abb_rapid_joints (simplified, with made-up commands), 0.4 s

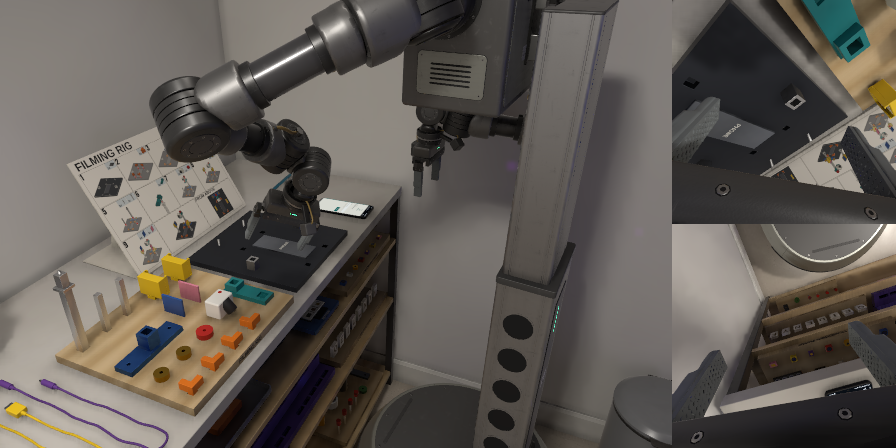R joints -27 6 -12 132 -1 -104 14, 226 -222 97, 0 0 -100, 0 100 0, 110. L joints 63 40 -119 124 -39 -70 100, 390 240 114, 50 0 -87, 66 64 38, 110. Torso joints 945. Base. Camera -258 1043 703, 46 -75 -48, -86 -51 -2
T_ROB_R: MoveAbsJ [-26.9,5.9,-11.7,131.5,-0.7,-104.1,13.8], v10, fine, tool0;
T_ROB_R: g_MoveTo 110.0;
T_ROB_L: MoveAbsJ [62.9,40.3,-118.7,123.6,-39.5,-70.3,99.8], v10, fine, tool0;
T_ROB_L: g_MoveTo 110.0;
Set_torso [944.8];
Set_base [0.0,0.0,0.0];

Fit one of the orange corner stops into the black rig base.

T_ROB_R: MoveAbsJ [-26.9,5.9,-11.9,131.6,-0.9,-104.1,14.2], v10, fine, tool0;
T_ROB_L: MoveAbsJ [66.0,47.6,-123.0,123.8,-28.5,-60.6,83.5], v100, fine, tool0;
T_ROB_L: g_MoveTo 70.0;
Set_base [0.1,0.0,0.0];
